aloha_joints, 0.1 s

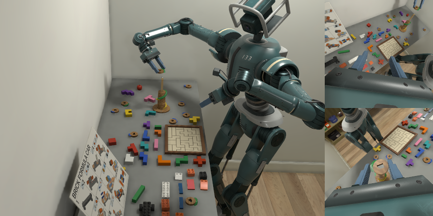R joints 108 79 -117 84 -42 102 -113, 350 -392 263, -36 65 -67, 88 48 0, 49. L joints 85 77 -63 114 -58 72 -32, 418 234 395, 24 -66 -71, -94 -34 0, 62. Torso joints 435. Base. Camera 1164 1367 1135, -37 -78 -50, -91 41 3
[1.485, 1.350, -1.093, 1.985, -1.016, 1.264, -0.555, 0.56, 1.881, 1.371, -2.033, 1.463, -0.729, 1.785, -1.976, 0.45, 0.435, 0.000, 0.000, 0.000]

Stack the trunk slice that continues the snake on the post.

[1.484, 1.350, -1.094, 1.986, -1.016, 1.263, -0.556, 0.56, 1.841, 1.262, -2.064, 1.321, -0.757, 1.869, -2.176, 0.36, 0.435, 0.000, 0.000, 0.000]
